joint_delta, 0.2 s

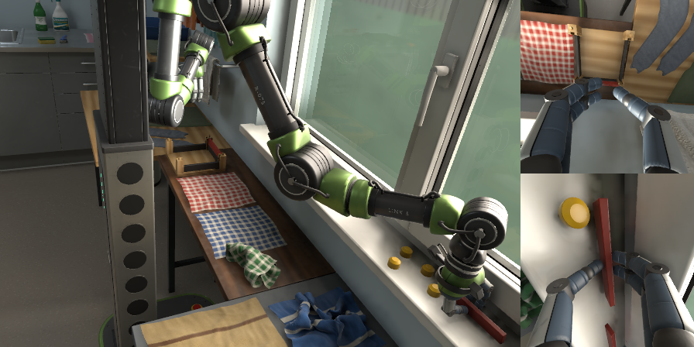R joints 57 29 72 -3 -103 -57, 465 -687 227, 59 0 -80, 80 0 59, 12, tips 0 -15 146, 12 15 146, -12 14 147. L joints 53 -20 140 -23 -87 -149, 217 468 283, 0 0 -100, 0 100 0, 16, tips 0 18 146, 12 -15 146, -12 -15 146. Torso joints 768. Base. Camera -235 -1039 822, 40 78 -48, 91 -41 10

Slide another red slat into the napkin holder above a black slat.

R502498499500503499488t500505500i500495500m500494500 L500500500500500500499t500500499i500500500m500500500 B500500500
